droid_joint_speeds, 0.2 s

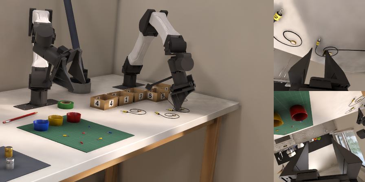R joints -41 -51 151 31 41 -23, 280 -334 125, 86 25 -43, -20 96 18, 75. L joints 31 37 79 52 109 56, 458 83 17, 34 18 -92, -45 89 0, 43. Camera 1324 -1508 471, -54 81 -22, 81 57 9

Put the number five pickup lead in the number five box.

[0.00, 0.00, 0.00, 0.00, 0.00, 0.00, 0.00, 0.00, 0.01, 0.04, -0.07, 0.00, 0.00, 0.43]
